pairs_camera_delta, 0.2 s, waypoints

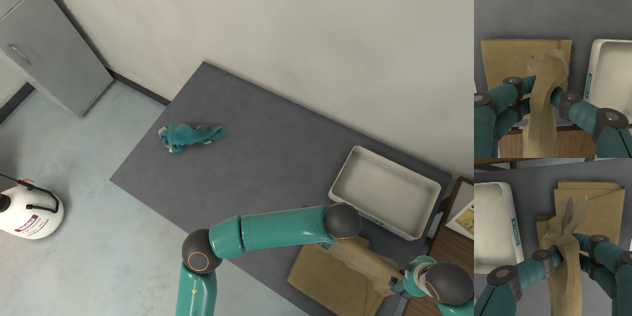R 422 287 764, 18 27 95, -53 84 -14, 3, tips 0 4 143, 12 23 145, -12 26 146. L 250 189 827, 17 27 95, 52 -84 15, 4, tips 0 3 143, 12 -18 145, -12 -19 145. Base. Camera 1170, -10 -39 -92

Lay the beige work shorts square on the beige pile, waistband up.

R: position x=+16 y=-15 z=+14 rotation rx=+0.4 ry=+0.4 rz=-0.2 grip=-3 thumb thumb_x=+0 thumb_y=+22 thumb_z=-17 index index_x=+0 index_y=-21 index_z=-7 middle middle_x=+0 middle_y=-22 middle_z=-7 | L: position x=+16 y=-15 z=+14 rotation rx=+0.4 ry=+0.4 rz=-0.2 grip=-4 thumb thumb_x=+0 thumb_y=-23 thumb_z=-16 index index_x=+0 index_y=+20 index_z=-8 middle middle_x=+0 middle_y=+17 middle_z=-6 | base forward=+0 left=+0 turn_left=+0.0
